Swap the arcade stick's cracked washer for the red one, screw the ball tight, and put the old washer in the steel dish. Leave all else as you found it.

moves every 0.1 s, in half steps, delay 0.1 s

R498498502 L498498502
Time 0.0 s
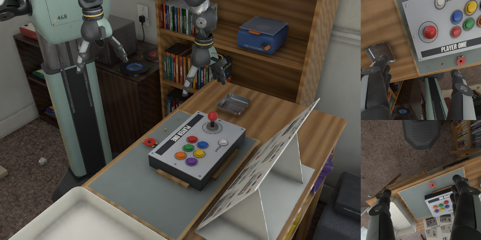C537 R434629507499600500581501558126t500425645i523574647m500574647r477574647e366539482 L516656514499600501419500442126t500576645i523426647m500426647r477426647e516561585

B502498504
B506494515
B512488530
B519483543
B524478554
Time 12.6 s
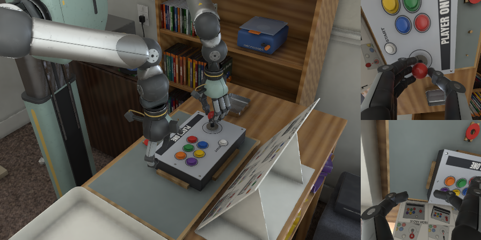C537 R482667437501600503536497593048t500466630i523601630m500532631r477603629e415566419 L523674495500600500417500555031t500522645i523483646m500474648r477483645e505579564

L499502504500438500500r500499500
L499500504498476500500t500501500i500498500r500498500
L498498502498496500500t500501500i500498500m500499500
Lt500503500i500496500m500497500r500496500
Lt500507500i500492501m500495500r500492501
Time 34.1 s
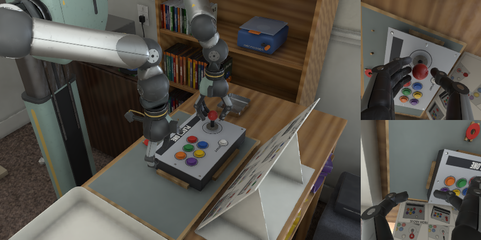C537 R482667436501600503536497593048t500466630i523601630m500532631r477603629e415566419 L524674495500600500584500445040t500530645i523473646m500472646r477472647e501567560

L497498504500610500500e501506496
L497498504500610500500e500506498
L497498504500608498500e499504496
L495500503500608498500e497502493
L495498503500610500500e497502493
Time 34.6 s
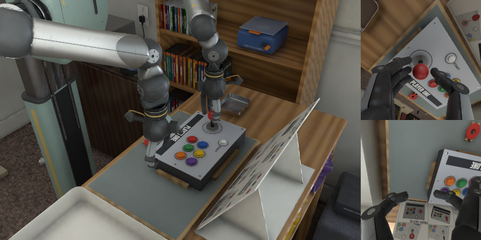C537 R482667437501600502536497593048t500466630i523601630m500532631r477603629e415566419 L523674495500600500495500400040t500530645i523473646m500472646r477472647e501567560

L497498504500610500500e500504498
L499498504500610500500t500497500i500502500m500502500r500503500e500506498
L497498504500608498500t500495500i500504500m500504500r500505500
L497498504500608498500t500495500i500504500m500504500e489486490
L497498504500610500500t500495500i500504500m500504500r500505500
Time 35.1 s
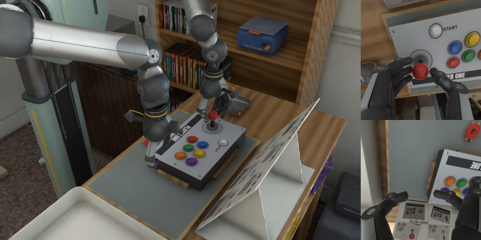C537 R482667437501600502536497593048t500466630i523601630m500532631r477603629e415566419 L523674495501600500412501453034t500527645i523476646m500475646r477476646e499565560

L497498504500594500500t500495500i500504500m500499500r500504500
L497498504500550500500t500496499i500501500m500502500r500501500
L498498502500496500500t500490497i500503499m500506499r500503499
L500498502500440500500t500486494i500505498m500510497r500506498
L500498502498404500500t500489495r500505498
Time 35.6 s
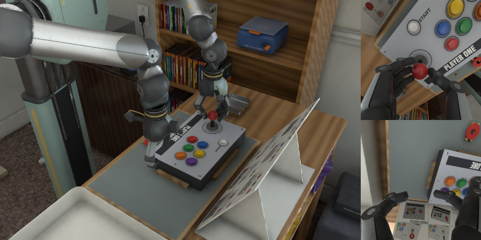C537 R482667436501600503536497593048t500466630i523601630m500532631r477603629e415566419 L522674495500600500403500474030t500522644i523480645m500474647r477481646e498564559

L502498502498392500500t500489496i500505499m500512497r500505499
L504498503500390500500t500490497i500502500r500502500
L503498505500390502500
L501498504498390500500t500490497m500511498
L501498504500388500500t500491497m500510498r500499500
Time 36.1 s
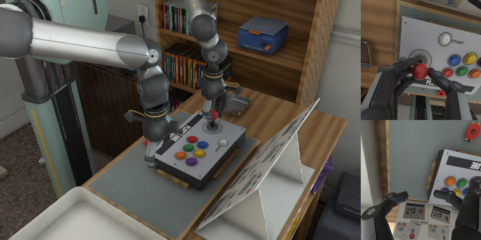C537 R482667436501600503536497593048t500466630i523601630m500532631r477603629e415566419 L523674495500600500472500404029t500522644i523484645m500475647r477485645e503572562

L501498506500388502500t500492497i500499500m500509498e506528499
L501498506500390500500t500492498i500499501
L501498506500390500500t500493498r500499501
L501500508500390500500m500508498e502516498
L501500508498390500500i500499500e499502496
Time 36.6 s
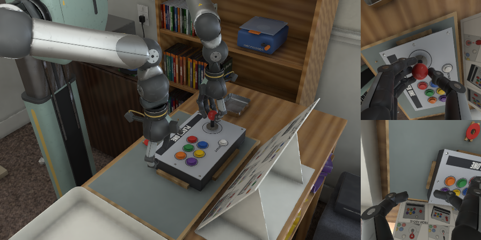C537 R482667436501600503536497593048t500466630i523601630m500532631r477603629e415566419 L524674495500600500569500428030t500523645i523483646m500475647r477484646e505578563

L499498506500392500500e498502498
L499498508500390502500t500493498r500499500e499510494
L499500508500390502500e499502496
L499500508500390500500t500494498e498498498
L497498508500390500500e499504496
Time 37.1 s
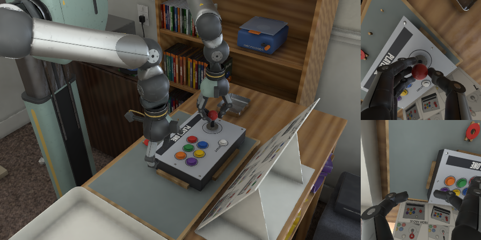C537 R482667436501600503535497593048t500466630i523601630m500532631r477603629e415566419 L524674495500600500597500523030t500522644i523482645m500475647r477483646e505578563

L497498506500390500500t500494498e498502498
L497498504500392500500e497496495
L495498503498390500500e499500496
L495498503498390500500e500506498
L495496503500390500500e499508496
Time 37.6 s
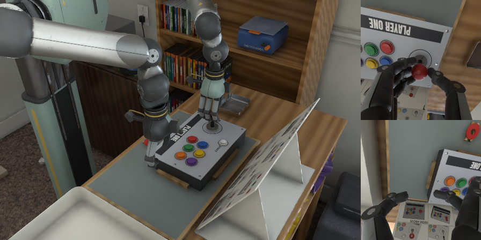C537 R482667437501600503535497593048t500466630i523601630m500532631r477603629e415566419 L524674496500600500529500596030t500522644i523482645m500475647r477483646e505578564

L495496503500390500500e497502493
L496496501498392500500e497496493
L498496502498392500500e499502496
L498494502498390502500e499504496
L498496502498388502500
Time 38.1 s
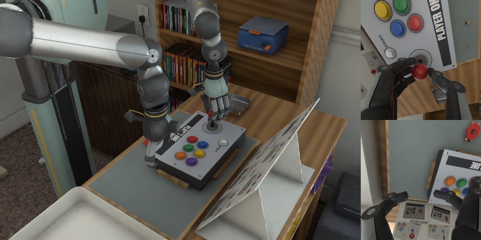C537 R482667437501600502536497593048t500466630i523601630m500532631r477603629e415566419 L523673495500600500432500574030t500522644i523482645m500475647r477483646e505577564

L498496502500408500500
L499496504500450500500
Li500501500m500510498r500501500
L497498504
Lt500498499i500499500m500508498r500499500
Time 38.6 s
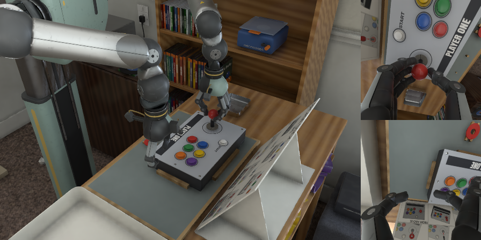C537 R482667436501600503536497593048t500466630i523601630m500532631r477603629e414566419 L523673495500600500408500539030t500522644i523483645m500475647r477483646e506580564

L499492504t500499500i500498501m500507498r500498500e495492491
L500478502e495482495
L501462508t500497500e494466499
L510450528t500496499m500506499e499456518
R501498508 L523452550e509462540
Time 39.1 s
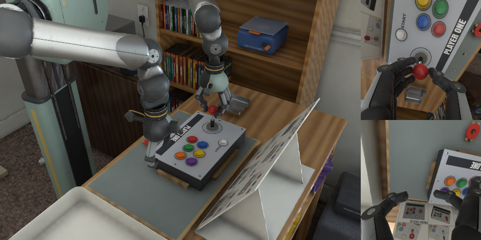C537 R482667436501600503536497593048t500466630i523601630m500532631r477603629e415566419 L525664499500600500408500539030t500524645i523481646m500475647r477481646e505573567

R509498520 L534472574
R521498535 L542488587
R533500551 L546494591
R540502562 L546496591
R545502569e563502539 L546494591e511492566
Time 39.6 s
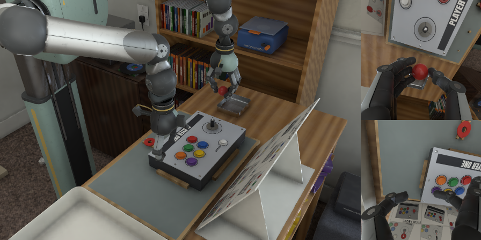C537 R489668447501600502535498593048t500466630i523601630m500532631r477603629e423567423 L536662520500600500408500539030t500523645i523481646m500475647r477481646e511570587

R548500573e566500546 L542494587e504488559
R550502578e568506550 L539494582e503496553
R548502577e563510551 L533496569
R550502576e561510555 L523496550
R550502576502500500500e560514559 L514496530
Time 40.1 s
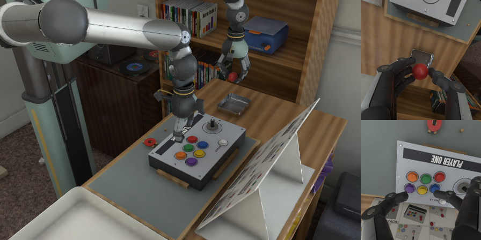C537 R503669467501600502536498593048t500466630i523601630m500532631r477603629e440567437 L546661539500600499408500539030t500523645i523481646m500475647r477481646e511568602

R548502573e558514563 L504498513
R548502573e555512568
R548504575
R546504573
R544506571
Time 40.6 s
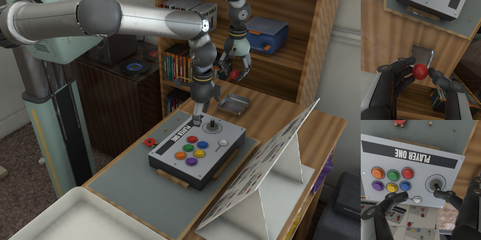C537 R518670489500600502536498593048t500466630i523601630m500532631r477603629e454571455 L546661541500600500408500539030t500523645i523481646m500475647r477481646e511568603

R536514558
R521528535
R505538511
R498534500
R496524497
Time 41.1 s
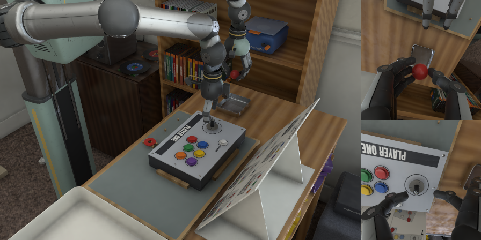C537 R523678496501600502536498593048t500466630i523601630m500532631r477603629e459578465 L547661541500600500408500539030t500523645i523481646m500475647r477481646e511568603

hold
hold
R498498502
hold
hold
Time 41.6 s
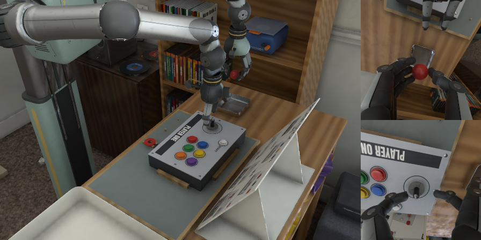C537 R523679496501600502535498593048t500466630i523601630m500532631r477603629e460579465 L546661541500600500408500539030t500523645i523481646m500475647r477481646e511568603

hold
hold
hold
R495498495 L494496497
L495496495
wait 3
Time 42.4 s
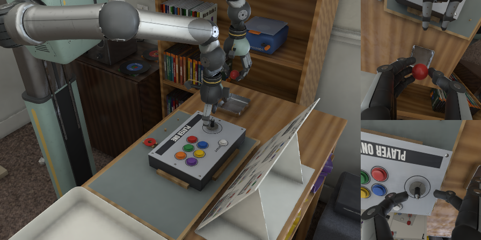C537 R523679495501600502535497593048t500466630i523601630m500532631r477603629e459579464 L546661540500600500408500539030t500523645i523481646m500475647r477481646e511568603

hold
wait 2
R497508495
R499518492
R499524492
R501524492
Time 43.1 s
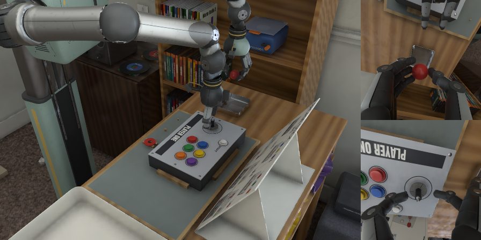C537 R523683494501600502535497593048t500466630i523601630m500532631r477603629e460581464 L546661540500600500408500539030t500523645i523481646m500475647r477481646e511568603

R499522492
R499520492
R499510496
hold
R496498499
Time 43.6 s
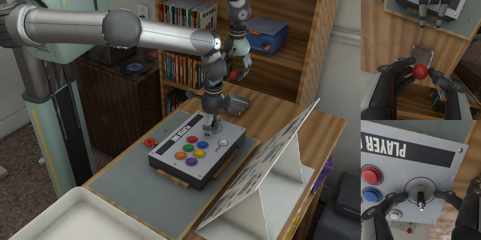C537 R524687493501600502535498594048t500466630i523601630m500532631r477603629e460584465 L546661540500600500408500539030t500523645i523481646m500475647r477481646e511568603

Rt500501499i500501499m500499499
Rt500505499m500495499
Rt500508500m500492500
Rt500510500m500489500
Rt500506500m500495500
Rt500499500m500499500
Rt500500499i500501499m500496498r500498502
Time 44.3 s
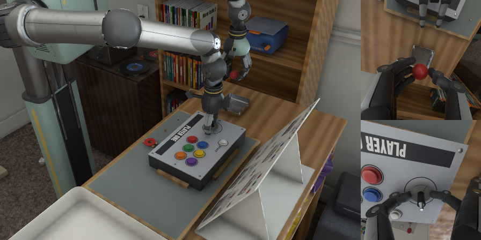C537 R524687493501600502535497594034t500473630i523601631m500525631r477603629e460584464 L546661540500600500408500539030t500523645i523481646m500475647r477481646e511568603

Rt500502498i500497502m500494497r500494505
Ri500495504
Rt500504499i500495504m500495499r500494505
Ri500497502r500494505
Rr500493505
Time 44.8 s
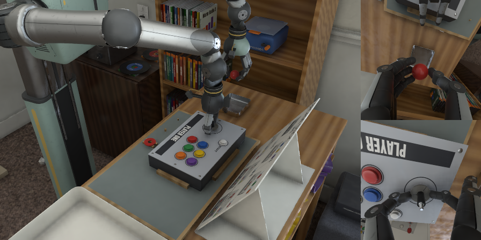C537 R524687493501600502535498594033t500473629i523591639m500524630r477594636e460584464 L546661540500600500408500539030t500523645i523481646m500475647r477481646e511568603

Rr500493505
R496498499i500502499e503496508
R496486499r500495503
R496470499
R498456498
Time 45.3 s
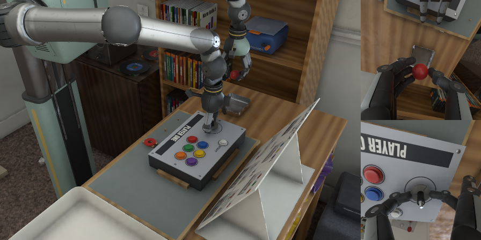C537 R524684493501600502535497594032t500474629i523591639m500523631r477587641e460581464 L546661540500600500408500539030t500523645i523481646m500475647r477481646e511567603

R496450497t500504499m500494498r500498501
R496446499
R490450497r500498501
R468464481502498500500
R442482466502496500500
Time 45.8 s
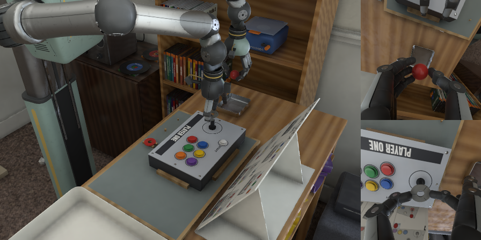C537 R519671491501600503534497594032t500474629i523592638m500524631r477584642e456573460 L546661541500600500408500539030t500523645i523481646m500475647r477481646e511567603

R424498453502496498500r500498501e456486425
R415506447502494498500e447492418
R413510447502494498500e443496421
R411512447504494501500e438498425
R412510449504494501500
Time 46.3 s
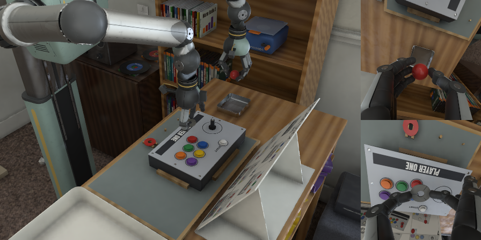C537 R496674477502600506529494595032t500474629i523592638m500524631r477583643e441570437 L546661540500600500408500539030t500523645i523481646m500475647r477481646e511568603

R413510447502494500500
R413510447502494500500
R413510447502494500500
R411512447502494500500e420504448
R412512449502494500500e418502454
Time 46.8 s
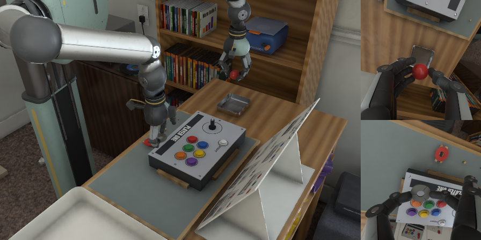C537 R472677462502600508524491597032t500474629i523592638m500523631r477583643e419571420 L546661540500600500408500539030t500523645i523481646m500475647r477481646e511568603

R414510449502494500500
R414512449502494500500e405526458
R420524452502496500500e408544463
R433542460502496500500
R457560476e462552484
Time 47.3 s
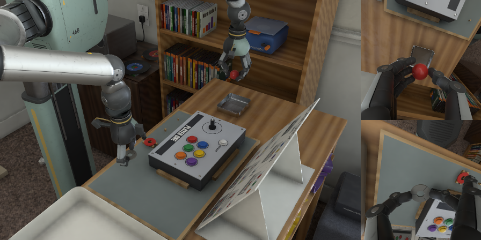C537 R453684451502599511519489598032t500474629i523592638m500523631r477583643e395579409 L546660540500600500408500539030t500523645i523481646m500475647r477481646e511568603

R481572489e495554493
R494570499e512540498
R500554502e518524501
R499536504e516522502
R497524504e506522499
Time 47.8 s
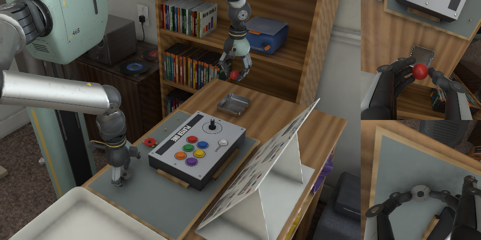C537 R451701449502599511519489598032t500474629i523592638m500523631r477583643e396590409 L546661540500600500408500539030t500523645i523481646m500475647r477481646e511567603

R496512501e502512498
hold
hold
hold
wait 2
R499498504
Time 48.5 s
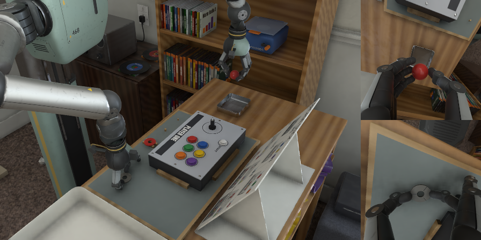C537 R451702449502599511519489598032t500474629i523592638m500523631r477583643e396591409 L546661540500600500408500539030t500523645i523481646m500475647r477481646e511568603

R501500504
hold
hold
Rt500502499m500495498
R500500502t500501500m500498500
Rt500499500m500501500
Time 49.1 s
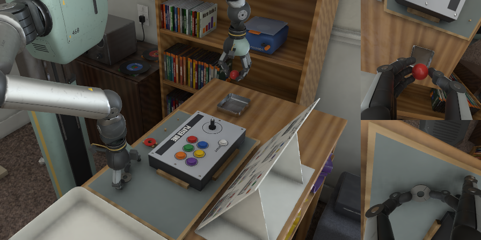C537 R451702449502599511519489598032t500474629i523592638m500524631r477583643e396591409 L546661540500600500408500539030t500523645i523481646m500475647r477481646e511568603

R500498502
Rt500498500m500501500
R500496502t500498500m500502500
Rt500496501m500504500
R498494502t500493501i500504497m500507500r500507496
